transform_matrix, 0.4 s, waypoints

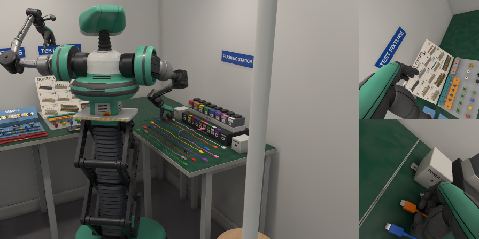R 550 -214 1, 0 0 -100, 56 -83 0, 3, tips 18 34 105, 18 60 107, 6 43 73, -10 41 65, -21 39 59. L 371 467 510, 0 0 -100, -100 0 0, 96, tips 15 12 123, 21 -106 124, 4 -106 125, -13 -107 122, -28 -104 102. Base. Camera -1636 -569 763, 94 12 -32, 12 -99 0
right matrix: 0.828 0.561 -0.001 0.550 0.561 -0.828 -0.004 -0.214 -0.003 0.003 -1.000 0.001; gripper: 0.003; thumb: 0.018 0.034 0.105; index: 0.018 0.060 0.107; middle: 0.006 0.043 0.073; ring: -0.010 0.041 0.065; little: -0.021 0.039 0.059
left matrix: 0.000 -1.000 -0.003 0.371 -1.000 0.000 -0.001 0.467 0.001 0.003 -1.000 0.510; gripper: 0.096; thumb: 0.015 0.012 0.123; index: 0.021 -0.106 0.124; middle: 0.004 -0.106 0.125; ring: -0.013 -0.107 0.122; little: -0.028 -0.104 0.102
base: 0.000 0.000 0.000

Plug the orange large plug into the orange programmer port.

right matrix: 0.828 0.561 0.001 0.550 0.561 -0.828 -0.005 -0.213 -0.002 0.004 -1.000 -0.007; gripper: 0.005; thumb: 0.017 0.033 0.107; index: 0.018 0.062 0.108; middle: 0.006 0.044 0.075; ring: -0.010 0.040 0.066; little: -0.021 0.039 0.060
left matrix: 0.000 -1.000 -0.002 0.371 -1.000 0.000 -0.001 0.467 0.001 0.002 -1.000 0.510
